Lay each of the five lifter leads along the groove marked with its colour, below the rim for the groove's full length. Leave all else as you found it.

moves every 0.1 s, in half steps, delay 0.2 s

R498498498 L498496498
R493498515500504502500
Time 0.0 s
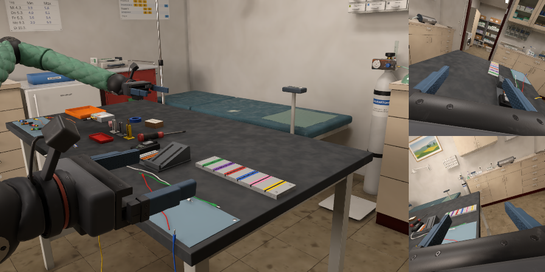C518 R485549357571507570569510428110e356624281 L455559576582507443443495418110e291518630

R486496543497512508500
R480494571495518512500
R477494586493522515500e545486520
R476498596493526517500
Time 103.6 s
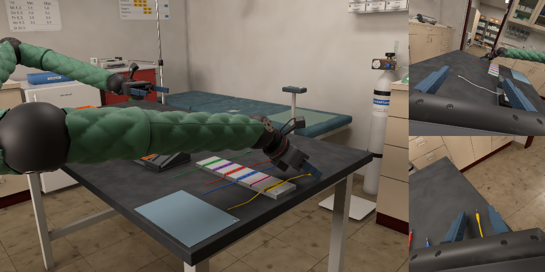C518 R573599467576561522528500404045e430542380 L455559576582507443443495418110e290518630

R496472498
R487456491500498502500
R472444480498498504500
R453444460497496508500
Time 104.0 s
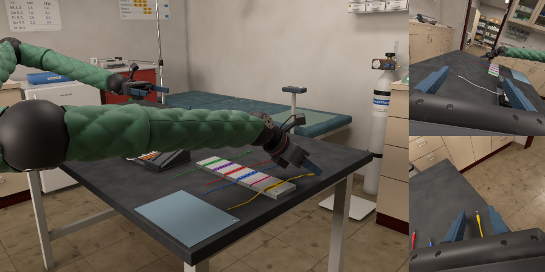C518 R572595467575562523529500404045e430540379 L455559576582507443443495418110e290518630

R434456446497494512500
R427468438497492516500 L498496498
R425472440495492516500
R434478448495494514500
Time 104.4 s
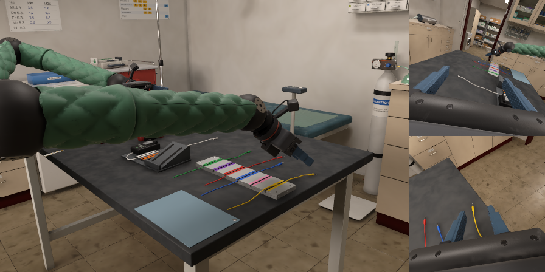C518 R562586459571567523532500405045e427532367 L455559576582507443443495418110e290518630

R449480462497494512500
R466488475497496508500
hold
L496496500
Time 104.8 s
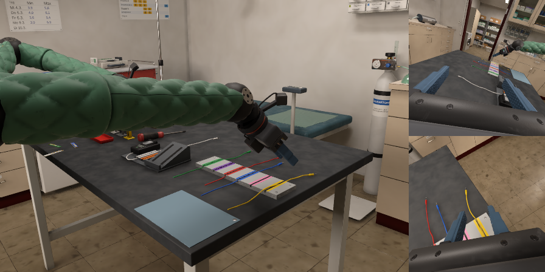C518 R549582449563573525536500407045e422524350 L455559576582507443443495418110e291518630

R498498498 L496496500
hold
R496496496
L498496498
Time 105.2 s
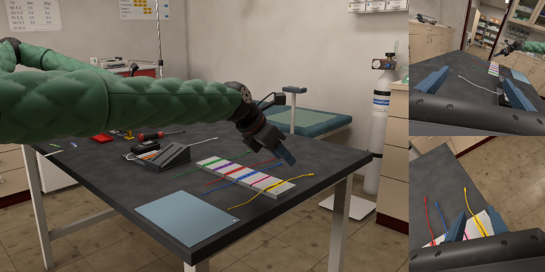C518 R549582449563574524536500407045e422524349 L455559576582507443443495418110e291518630

hold
hold
hold
hold
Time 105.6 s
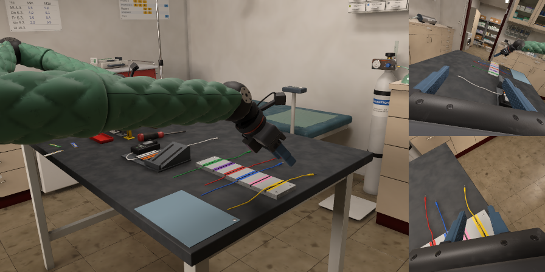C518 R549582449563574524536500407045e422524349 L455559576582507443443495418110e291518630

hold
hold
hold
hold
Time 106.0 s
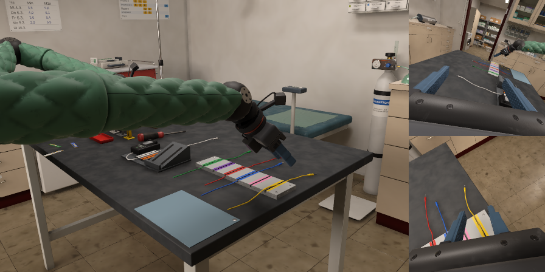C518 R549582449563574524536500407045e422524349 L455559576582507443443495418110e291518630

hold
hold
hold
hold
